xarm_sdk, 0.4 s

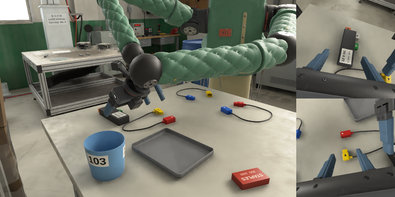R 770 -252 54, 42 57 -71, 80 -59 0, 55. L 890 -334 56, -35 -61 -71, -87 49 0, 85. Camera 1476 -4 328, -88 -34 -34, -35 94 -3
right.set_servo_cartesian([770.2, -252.5, 53.7, -179.7, -44.7, 53.3])
right.set_gripper_position(426)
left.set_servo_cartesian([890.5, -333.7, 55.7, 179.7, -44.7, -119.2])
left.set_gripper_position(657)

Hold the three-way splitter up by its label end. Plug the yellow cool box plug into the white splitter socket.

right.set_servo_cartesian([769.6, -251.4, 52.3, -179.6, -44.8, 53.1])
left.set_servo_cartesian([890.7, -333.3, 55.8, 179.9, -44.7, -119.2])
